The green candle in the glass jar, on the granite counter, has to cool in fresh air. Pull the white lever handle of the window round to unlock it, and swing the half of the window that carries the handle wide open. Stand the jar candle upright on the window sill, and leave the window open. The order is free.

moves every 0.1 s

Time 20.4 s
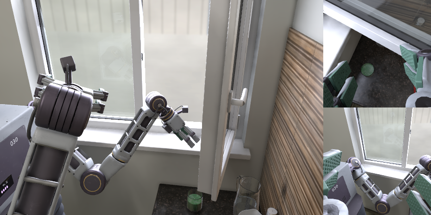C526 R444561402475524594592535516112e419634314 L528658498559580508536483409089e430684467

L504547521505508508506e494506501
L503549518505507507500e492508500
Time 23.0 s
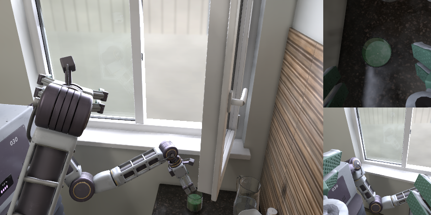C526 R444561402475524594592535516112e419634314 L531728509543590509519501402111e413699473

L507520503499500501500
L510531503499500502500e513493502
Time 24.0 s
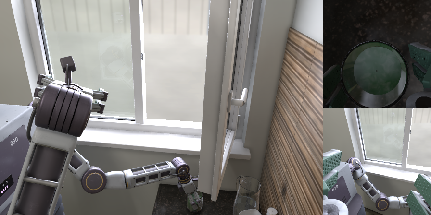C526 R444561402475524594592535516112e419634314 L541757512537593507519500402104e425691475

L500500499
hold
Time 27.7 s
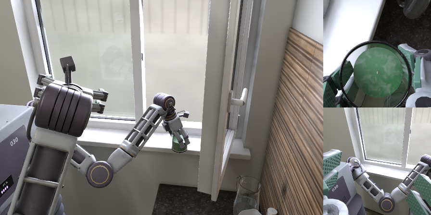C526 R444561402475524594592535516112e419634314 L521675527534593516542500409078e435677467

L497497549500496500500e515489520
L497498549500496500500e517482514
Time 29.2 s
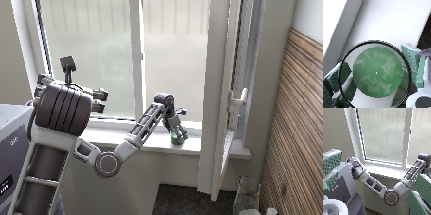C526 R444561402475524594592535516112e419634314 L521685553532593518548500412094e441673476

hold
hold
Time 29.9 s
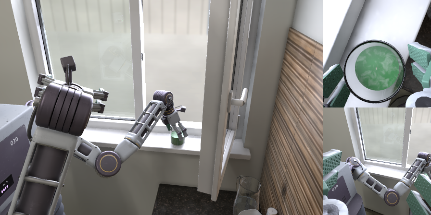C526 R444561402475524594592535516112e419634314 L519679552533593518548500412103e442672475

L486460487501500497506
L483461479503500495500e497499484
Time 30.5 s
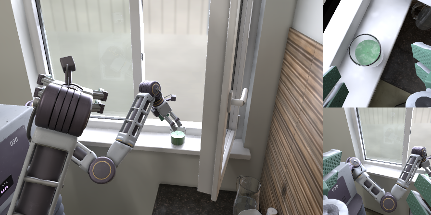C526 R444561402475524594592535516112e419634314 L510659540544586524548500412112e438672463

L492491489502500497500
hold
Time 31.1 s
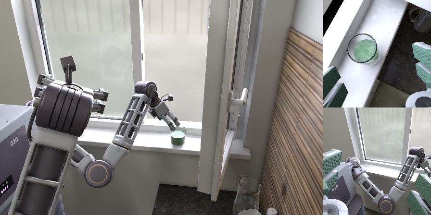C526 R444561402475524594592535516112e419634314 L509657537547585526548500412112e436672461

hold
hold
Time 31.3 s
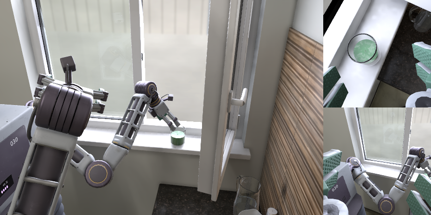C526 R444561402475524594592535516112e419634314 L509657537547585526548500412112e436672461

hold
hold
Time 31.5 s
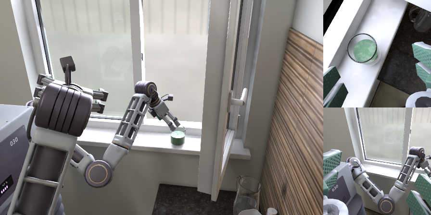C526 R444561402475524594592535516112e419634314 L509657537547585526548500412112e436672461

hold
hold
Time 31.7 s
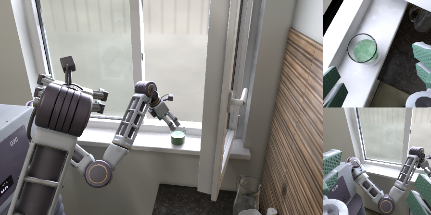C526 R444561402475524594592535516112e419634314 L509657537547585526548500412112e436672461

done
